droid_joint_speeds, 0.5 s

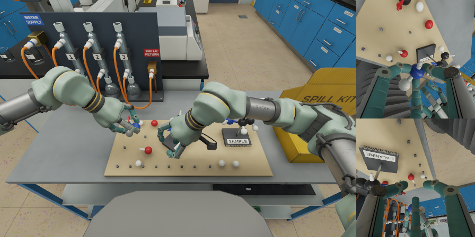R joints 70 26 -75 124 -138 92 120, 407 29 921, 11 46 -88, -60 73 31, 38, tips 0 -27 146, 24 13 146, -23 13 147. L joints 67 53 -67 117 -117 83 18, 469 156 929, 14 -49 -86, 94 -22 28, 25, tips 0 24 146, 17 -8 144, -16 -9 145. Torso joints 353. Base. Head 0 48. Camera 105 2 1385, 66 0 -75, 0 -100 0

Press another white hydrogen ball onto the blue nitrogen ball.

[-0.01, -0.64, -0.33, -0.58, -0.27, 0.12, 0.11, 0.73, 0.000, 0.000, 0.000, 0.000, 0.000, 0.000, 0.000, 0.000, 0.000, 0.11, 0.12, -0.17, -0.14, 0.19, -0.16, -2.01, 0.84, 0.000, 0.000, 0.000, 0.000, 0.000, 0.000, 0.000, 0.000, 0.000, 0.000, 0.000, 0.000, 0.000, 0.00, 0.00]
